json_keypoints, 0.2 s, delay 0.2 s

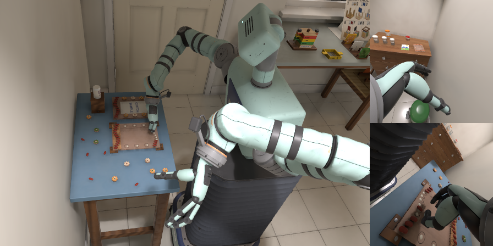R 368 -200 32, 10 0 -99, 5 100 0, 10, tips 15 23 91, 15 55 92, 5 37 62. L 425 411 479, 83 -2 -55, 16 -95 28, 81, tips 13 10 103, 18 -89 104, 3 -89 105. Base. Camera 512 722 1023, -22 -67 -71, -98 17 13
{"right": {"points": [355.6, -199.3, 151.5, 367.0, -215.0, 32.1, 368.5, -184.9, 32.1], "thumb": [14.6, 23.2, 90.5], "index": [14.6, 55.2, 91.7], "middle": [5.4, 36.8, 62.0]}, "left": {"points": [325.0, 414.0, 544.7, 433.1, 363.6, 492.6, 417.2, 459.0, 464.7], "thumb": [12.7, 10.3, 103.3], "index": [17.8, -89.0, 104.3], "middle": [3.4, -89.5, 105.3]}, "base": [0.0, 0.0, 0.000]}

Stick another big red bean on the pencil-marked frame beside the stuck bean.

{"right": {"points": [343.2, -162.2, 161.0, 382.5, -174.9, 47.3, 380.6, -144.5, 47.2], "thumb": [14.6, 22.7, 90.6], "index": [14.6, 55.5, 91.7], "middle": [5.3, 36.9, 61.7]}, "left": {"points": [324.8, 413.9, 544.8, 432.8, 363.6, 492.7, 417.0, 458.9, 464.8]}}
